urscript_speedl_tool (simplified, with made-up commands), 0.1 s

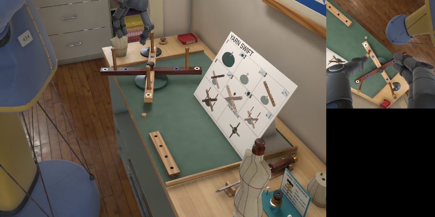R -123 555 1200, -12 99 0, -83 -10 55, 69, tips 0 -47 177, 15 45 178, -15 45 178. Camera 862, -1 60 80, 100 2 0

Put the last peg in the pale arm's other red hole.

halt
